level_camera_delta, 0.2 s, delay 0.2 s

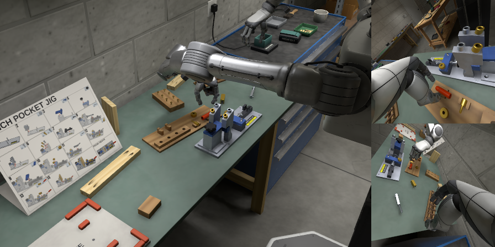R 314 749 1664, 0 100 0, -93 0 -37, 51, tips 13 17 134, 25 85 136, 7 85 135, -11 44 71. L 83 858 1327, 0 100 -1, -99 0 -17, 21, tips 14 -25 134, 17 -76 136, 7 -46 80, -11 -43 71. Base. Camera 1806, 0 59 81, 100 0 0

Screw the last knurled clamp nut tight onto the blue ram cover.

R500500500500500500499t500499500i500500500m500500500r500500500 L464527513501439500499t500500500i500500500m500500500r500500500 B500500500
